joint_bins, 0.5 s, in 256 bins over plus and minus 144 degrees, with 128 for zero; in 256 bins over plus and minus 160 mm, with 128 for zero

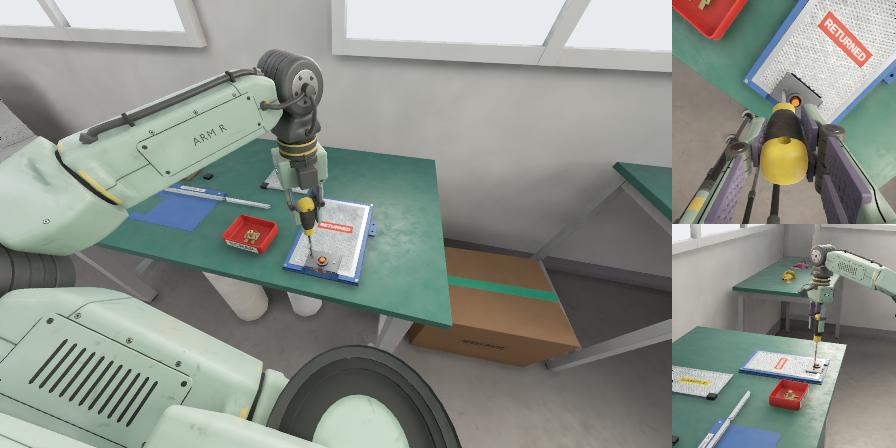R joints -92 111 66 119 -121 -99 108, 556 159 194, 0 0 -100, 61 -79 0, 31. Torso joints 561. Base. Head 13 47. Camera 233 18 530, 67 16 -73, 23 -97 0

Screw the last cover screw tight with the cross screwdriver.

129 128 128 128 128 128 74 46 128 128 128 128 128 128
